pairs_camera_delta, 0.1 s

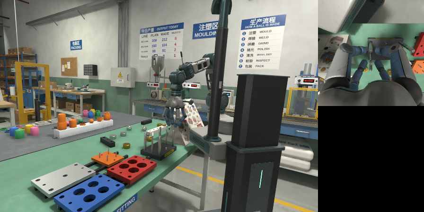R 87 100 1015, -5 99 14, -98 -2 -22, 39, tips 0 -30 158, 29 0 157, 0 28 157, -28 0 157. Base. Camera 1207, 5 -99 -15

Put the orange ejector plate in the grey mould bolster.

position x=-22 y=-10 z=-7 rotation rx=-0.1 ry=+1.5 rz=+0.2 grip=+57 thumb thumb_x=+0 thumb_y=-30 thumb_z=+0 index index_x=+37 index_y=+0 index_z=+0 middle middle_x=+0 middle_y=+37 middle_z=+0 ring ring_x=-37 ring_y=+0 ring_z=+0 | base forward=+0 left=+0 turn_left=+0.0
